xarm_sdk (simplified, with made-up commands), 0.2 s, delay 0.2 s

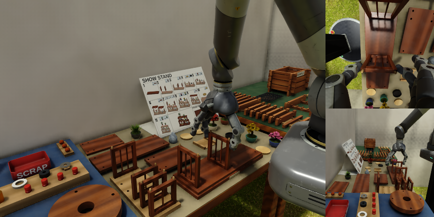R 382 -70 132, 1 0 -100, 98 -22 1, 90, tips 0 -60 176, 30 95 177, 0 54 178, -30 94 176. Base. Camera 61 625 524, 60 -72 -35, -78 -63 -3
arm.set_servo_cartesian([382.2, -70.1, 132.2, 179.6, 0.2, 77.4])
arm.set_gripper_position(502)
arm.move_thumb(0.0, -59.6, 175.9)
arm.move_index(30.3, 95.0, 176.5)
arm.move_middle(0.0, 53.7, 177.9)
arm.move_ring(-30.3, 94.3, 176.3)
base.move(0.0, 0.0, 0.0)

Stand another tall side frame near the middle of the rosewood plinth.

arm.set_servo_cartesian([382.4, -70.1, 141.0, 179.6, 0.2, 77.4])
arm.set_gripper_position(505)
arm.move_thumb(0.0, -60.3, 176.9)
arm.move_index(30.3, 94.9, 176.6)
arm.move_middle(0.0, 52.8, 177.9)
arm.move_ring(-30.3, 94.4, 176.2)
